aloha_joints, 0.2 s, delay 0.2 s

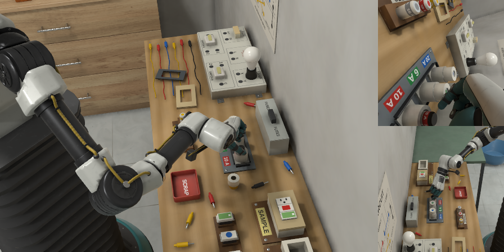R joints -13 50 102 59 -38 -61, 439 -446 72, 44 -32 -84, 60 80 0, 23, tips 15 20 125, 15 73 126, 6 43 74, -10 40 66, -21 39 59. Torso joints 423. Base. Camera -320 -1013 1093, 50 51 -70, 66 -74 -7
[-0.219, 0.880, 1.780, 1.030, -0.659, -1.059, 0.24, 0.015, 0.020, 0.125, 0.015, 0.073, 0.126, 0.006, 0.043, 0.074, -0.010, 0.040, 0.066, -0.021, 0.039, 0.059, 0.423, 0.000, 0.000, 0.000]

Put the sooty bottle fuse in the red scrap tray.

[-0.202, 0.841, 1.745, 1.033, -0.664, -1.109, 0.14, 0.016, 0.028, 0.123, 0.016, 0.064, 0.124, 0.006, 0.043, 0.074, -0.010, 0.040, 0.065, -0.021, 0.040, 0.059, 0.423, 0.000, 0.000, 0.000]
